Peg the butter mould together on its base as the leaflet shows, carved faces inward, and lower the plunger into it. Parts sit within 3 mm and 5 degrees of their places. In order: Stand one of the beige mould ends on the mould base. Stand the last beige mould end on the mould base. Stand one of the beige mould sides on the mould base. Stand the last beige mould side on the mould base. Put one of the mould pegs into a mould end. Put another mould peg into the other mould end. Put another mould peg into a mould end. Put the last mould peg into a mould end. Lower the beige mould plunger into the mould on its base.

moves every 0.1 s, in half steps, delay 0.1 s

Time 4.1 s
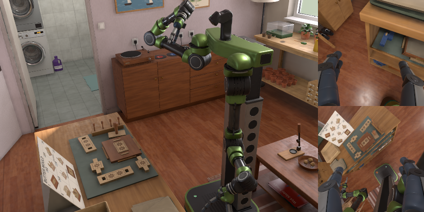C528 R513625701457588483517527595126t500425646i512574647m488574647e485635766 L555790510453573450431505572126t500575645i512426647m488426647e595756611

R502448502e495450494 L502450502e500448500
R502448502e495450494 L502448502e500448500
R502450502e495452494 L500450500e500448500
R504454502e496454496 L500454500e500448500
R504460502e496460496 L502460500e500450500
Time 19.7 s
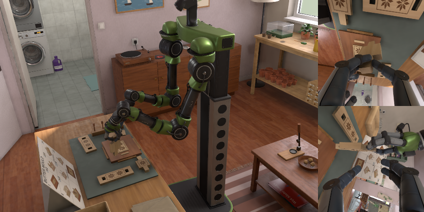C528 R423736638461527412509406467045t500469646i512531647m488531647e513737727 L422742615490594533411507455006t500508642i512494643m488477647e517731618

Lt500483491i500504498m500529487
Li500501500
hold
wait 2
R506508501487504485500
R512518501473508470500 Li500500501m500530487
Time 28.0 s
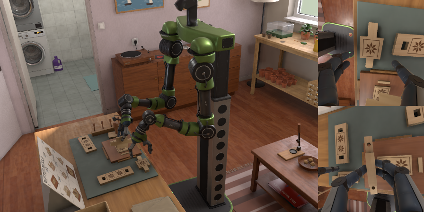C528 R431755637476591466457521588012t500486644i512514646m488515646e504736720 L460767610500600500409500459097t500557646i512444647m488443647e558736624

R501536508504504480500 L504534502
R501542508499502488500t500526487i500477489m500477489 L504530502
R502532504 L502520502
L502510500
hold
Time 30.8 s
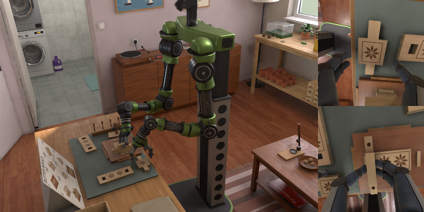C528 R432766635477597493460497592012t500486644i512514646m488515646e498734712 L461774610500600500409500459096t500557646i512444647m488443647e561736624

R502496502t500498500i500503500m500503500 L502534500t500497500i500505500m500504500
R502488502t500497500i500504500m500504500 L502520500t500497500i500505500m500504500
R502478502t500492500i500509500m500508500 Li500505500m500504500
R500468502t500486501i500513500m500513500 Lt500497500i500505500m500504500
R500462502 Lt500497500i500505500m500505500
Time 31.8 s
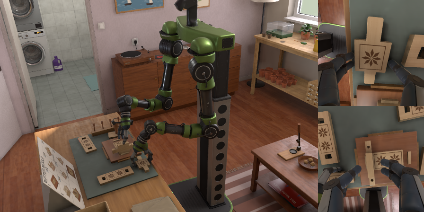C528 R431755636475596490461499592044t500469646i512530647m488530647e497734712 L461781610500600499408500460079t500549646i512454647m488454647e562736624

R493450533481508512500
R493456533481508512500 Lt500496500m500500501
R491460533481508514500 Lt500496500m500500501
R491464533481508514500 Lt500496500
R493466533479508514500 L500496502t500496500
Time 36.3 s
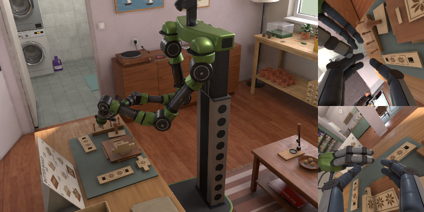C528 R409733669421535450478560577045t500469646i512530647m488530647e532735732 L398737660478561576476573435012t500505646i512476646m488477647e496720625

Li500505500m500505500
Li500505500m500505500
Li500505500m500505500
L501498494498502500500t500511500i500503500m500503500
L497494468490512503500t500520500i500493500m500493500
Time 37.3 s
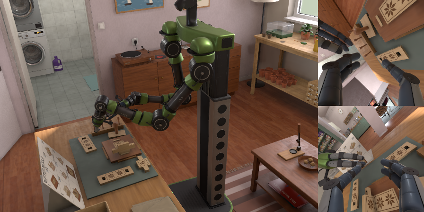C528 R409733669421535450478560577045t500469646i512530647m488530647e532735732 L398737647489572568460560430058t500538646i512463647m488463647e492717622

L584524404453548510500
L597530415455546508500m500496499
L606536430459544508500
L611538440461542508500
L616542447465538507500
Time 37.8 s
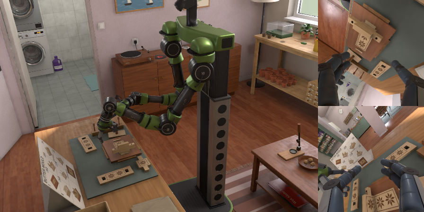C528 R409732669421534450478560577045t500469646i512530647m488530647e532735732 L415742626502591541432531434096t500557645i512444647m488444647e504725620

L618542453467534507500
L621544461468532505500
L623544466470530505500
L622550473472530505500
L618556477476526504500
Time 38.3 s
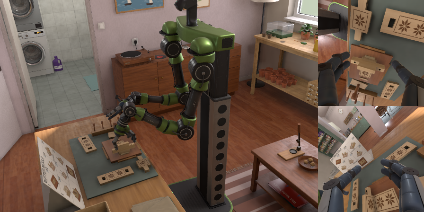C528 R409733669421534450478560577045t500469646i512530647m488530647e532735732 L441752615504599516415512448096t500557645i512444647m488444647e530734621

L601568483480522504500
L579576487484516503500
L549580491
L524576496
L508552499498502500500
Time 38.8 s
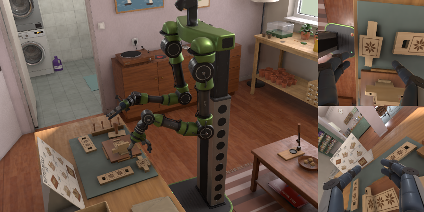C528 R409732669421534450478560577045t500469646i512530647m488530647e532735732 L460767610503600502408503461097t500557645i512444647m488444647e557736624

hold
L502508502
hold
hold
hold
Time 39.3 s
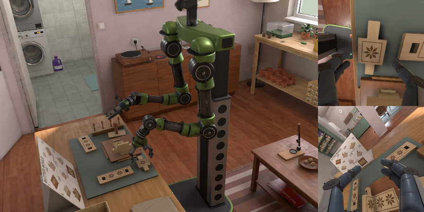C528 R409733669421535450478560577045t500469646i512530647m488530647e532735732 L461774610503600501408503462097t500557645i512444647m488444647e560736624

L502518502t500494500i500504500m500505500
L504536502
L504542502t500494500i500504500m500505500
L504534500t500494500i500505500m500505500
L502520500t500494500i500505500m500505500
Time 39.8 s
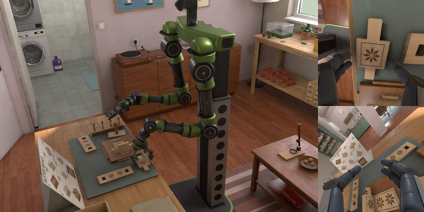C528 R409733669421535450478560577045t500469646i512530647m488530647e532735732 L461779610503600501408503462087t500551645i512447647m488448646e561736624

Lt500494500i500505500m500505500
Lt500494500i500505500m500505500
Lt500494500i500505500m500505500
Lt500495500i500505500m500505500
Lt500495500i500505500m500505500
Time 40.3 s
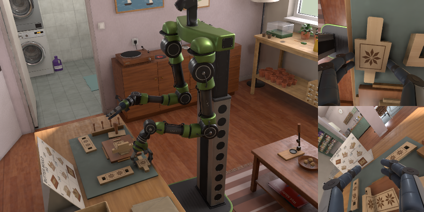C528 R409733669421535450478560577045t500469646i512530647m488530647e532735732 L461781610503600501408503462071t500543645i512455647m488456646e561736624

Lt500499500i500505500m500505500
Li500505500m500500501
Lt500493500m500505500
Lt500480497i500512499m500513499
Lt500469492i500521496m500523496
Lt500468491i500524496m500525496
Lt500468491i500526495m500527495
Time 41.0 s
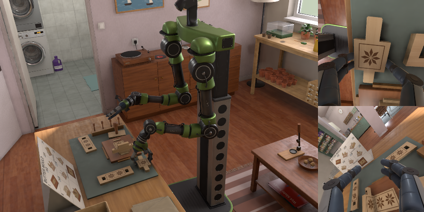C528 R409733669421535450478560577045t500469646i512530647m488530647e532735732 L461781610503600501408503462064t500539645i512458647m488458647e561736624

Lt500469492i500527495
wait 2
L502478500
L500456502
L496430504502498500500
L487414509506494499500
L466412521514486497500
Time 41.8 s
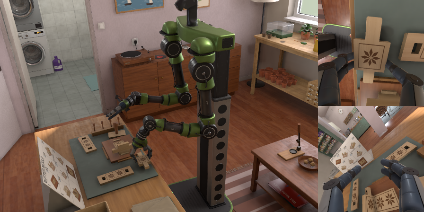C528 R409733669421535450478560577045t500469646i512530647m488530647e532735732 L461773611503600502408503461064t500538645i512458647m488458647e560736624

L443422533522478494500
L428438543528472493500
L420454546530470493500
L420464546531468493500
L420468548531468493500
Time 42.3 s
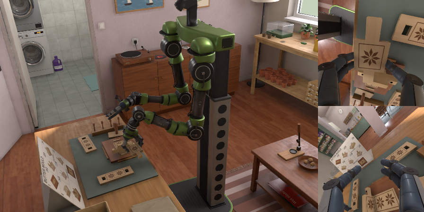C528 R409733669421535450478560577045t500469646i512530647m488530647e532735732 L447759619505598519416514447064t500538645i512458647m488458647e541736622

L422470547531468493500
L422472547531470493500
L420472548531470493500
L420472548530468493500
L420472548530468493500
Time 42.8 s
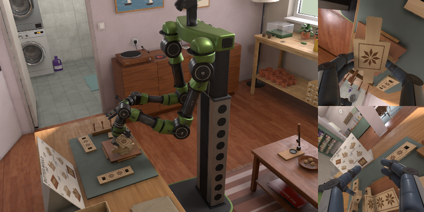C528 R409733669421535450478560577045t500469646i512530647m488530647e532735732 L430753630503590543432533435064t500538645i512458647m488458647e521732621

L422472547530468493500
L422472547531468493500
L422470547531468493500
L422472547532468495500
L422472547530468495500
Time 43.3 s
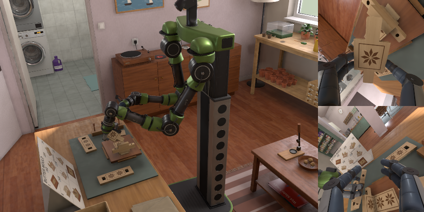C528 R409733669421535450478560577045t500469646i512530647m488530647e532735732 L412747641495578562451552430064t500538645i512458647m488458647e506726621

L422472547530468495500
L424470549530468493500
L435468554530470493500
L453466557528472493500
L491466555520480496500
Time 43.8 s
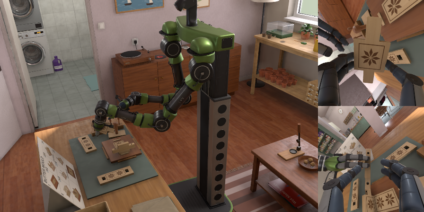C528 R409733669421535450478560577045t500469646i512530647m488530647e532735732 L396741652483564575470569434064t500538645i512458647m488458647e494719622

L525468548512488499500
L533476533
hold
hold
hold
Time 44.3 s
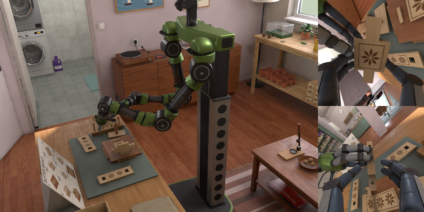C528 R409732669421534450478560577045t500469646i512530647m488530647e533735732 L398736660478559578476574437064t500538645i512458647m488458647e496720625

hold
hold
R487504491498498500500t500505500i500495500m500495500
R472510482
R466512479t500505500i500495500m500495500
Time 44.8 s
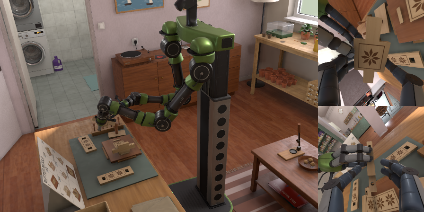C528 R408733669421534449477561576041t500471646i512529647m488529647e532735732 L398736660478558578475574438064t500538645i512458647m488458647e496720625

R474510482t500505500i500495500m500495500
R487504489t500505500i500495500m500495500
Rt500505500i500495500m500495500 L504498500
R502498498t500505500i500495500m500495500
Rt500505500i500495500m500495500
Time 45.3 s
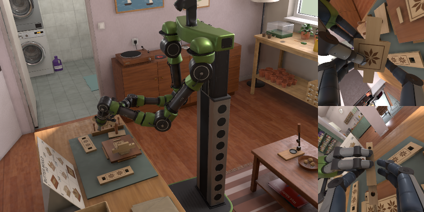C528 R403735666421534449477561576026t500478646i512521647m488521647e526736731 L398736660478558578475574438064t500538645i512458647m488458647e496720625

Rt500505500i500495500m500495500
Rt500505500i500495500m500495500
Rt500505500i500495500m500495500
Rt500501500i500499500m500498500
Rt500510496i500492497m500492497
Rt500521489i500484493m500484493
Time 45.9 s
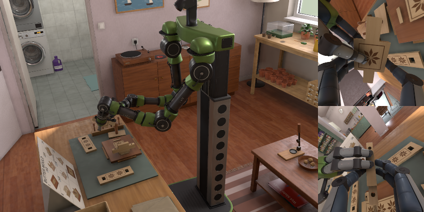C528 R403735666421534449477561576015t500484646i512516647m488516647e526736731 L398736660478558578475574438064t500538645i512458647m488458647e496720625

Rt500528483i500477489m500478489
Rt500527485i500478490
Ri500478490m500478490
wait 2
Lt500484497i500514498m500514498
L504496498t500501500i500501500m500501500
Lt500502500i500499500m500499500
L504496496t500503500i500497500m500497500
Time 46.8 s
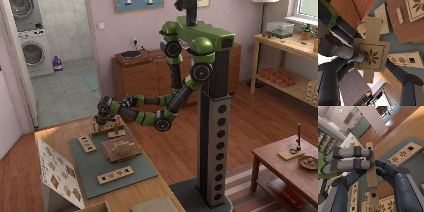C528 R403735666421534449477561576012t500486644i512515646m488515646e526736731 L398736660478559578475574437065t500539645i512457647m488457647e496720625

L505488486t500503500i500496500m500496500
L510478473t500510500i500492500m500492500
L514466457498504500500t500511501i500492500m500492500
R504500500 L517458446494510503500i500496500m500496500
R508506499510498501500 L515454444488518505500
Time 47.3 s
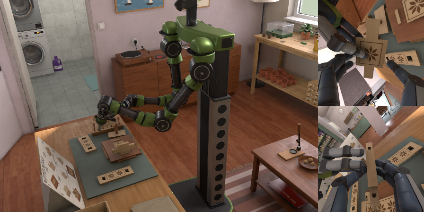C528 R403735666421534449477561576012t500486644i512515646m488515646e526736731 L399733656478559578475574437082t500548645i512450647m488449647e496720623

R514514499522496498500 L513456449484526505500t500501500i500501500m500501500
R522520496534494497500 L510460457480530506500
R526526496540492494500 L509466465480532506500
R528528497544490496500 L507468469481532508500
R528530497544490494500 L507470471481534508500
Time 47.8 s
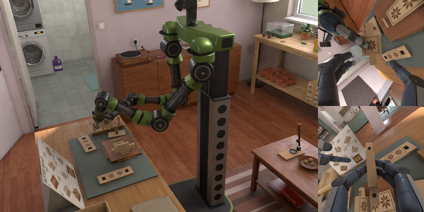C528 R406739665423543453475548584012t500486644i512515646m488515646e526736731 L402725646490567574461566435087t500552646i512449647m488449647e491716620

R528530497544492494500 L507470471479534508500
R528530495546492494500 L507472471478534506500
R528530495546492496500 L507470471479532508500
R526530496546490496500 L507470471479532508500
R528530497544490494500 L508470473479532508500
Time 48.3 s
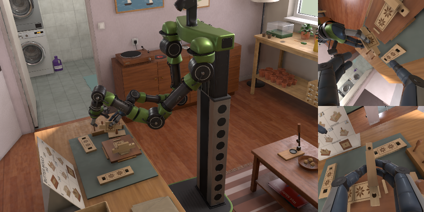C528 R412746665428560465471519594012t500486644i512515646m488515646e525736732 L403719639503577564442553439087t500552646i512449647m488449647e485711619

R528532497544492494500 L508470473478532506500
R528532495544492494500 L508472473480534506500
R526532496544492496500t500525487i500477489m500477489 L508472473481532508500
R524538496540492496500 L508474473483530508500
R522546496534494497500 L508474477482528506500
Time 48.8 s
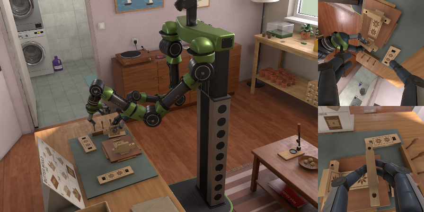C528 R417753664432572483465489593012t500486644i512515646m488515646e520736731 L404713633513586549425541448087t500552646i512449647m488449647e481707619

R516550495524496500500 L508478479484524505500
R510548495514498501500 L506482483486520505500
R504534498 L505488489492512503500
hold
R502504500
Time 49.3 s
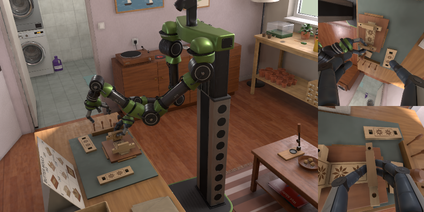C528 R420764664433574493462474589012t500486644i512515646m488515646e519736731 L405709628516591538416533457087t500552646i512449647m488449647e479705619

hold
hold
hold
R502504500502502504500
R502508500505504506500
R504512500
